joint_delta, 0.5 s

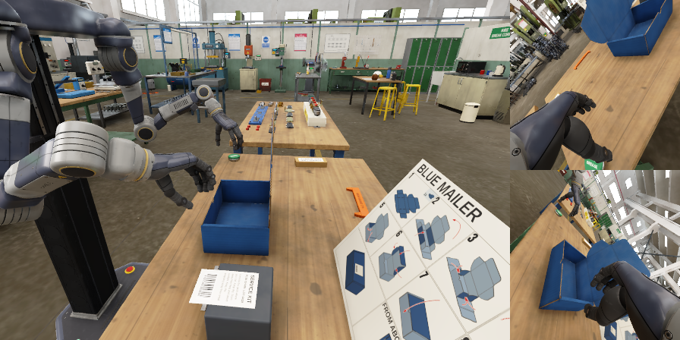R joints 63 30 -42 94 75 -87 -79, 494 -258 984, 41 19 -89, 32 89 33, 35, tips 15 22 124, 21 72 125, 5 72 125, -13 72 122, -27 74 109. L joints 79 19 -55 104 43 -85 -41, 438 312 906, 3 -1 -100, -89 45 -3, 86, tips 15 4 125, 21 -97 126, 4 -97 125, -12 -98 122, -28 -98 106. Torso joints 639. Base. Camera 681 -725 1262, -11 91 -41, 99 11 0

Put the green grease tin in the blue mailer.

R500500500500500500500499t500500500i500500500m500501500r500501500l500500500 L521476530463394577615501t500500500i500500500m500500500r500500500l501500500
